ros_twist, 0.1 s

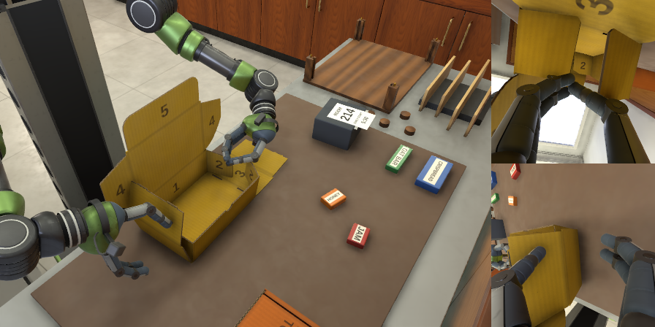R 558 -103 120, 23 59 -78, 17 -81 -56, 76, tips 0 -48 146, 12 46 147, -12 46 146. L 459 181 93, 18 -95 -27, 96 22 -15, 0, tips 0 2 142, 12 -6 145, -12 -11 147. Base. Camera 995 -258 733, -54 49 -68, 67 74 0

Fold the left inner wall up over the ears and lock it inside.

right_twist: {linear: {x: 0.000, y: 0.000, z: 0.000}, angular: {x: 0.00, y: 0.00, z: 0.00}}
right_gripper: {position: 0.077}
right_thumb: {thumb_x: 0.000, thumb_y: 0.000, thumb_z: 0.000}
right_index: {index_x: 0.000, index_y: 0.000, index_z: 0.000}
right_middle: {middle_x: 0.000, middle_y: 0.000, middle_z: 0.000}
left_twist: {linear: {x: 0.000, y: 0.000, z: 0.000}, angular: {x: 0.00, y: 0.00, z: 0.00}}
left_gripper: {position: 0.004}
left_thumb: {thumb_x: 0.000, thumb_y: 0.000, thumb_z: 0.000}
left_index: {index_x: 0.000, index_y: 0.000, index_z: 0.000}
left_middle: {middle_x: 0.000, middle_y: 0.000, middle_z: 0.000}
cmd_vel: {linear: {x: 0.000, y: 0.000}, angular: {z: 0.00}}
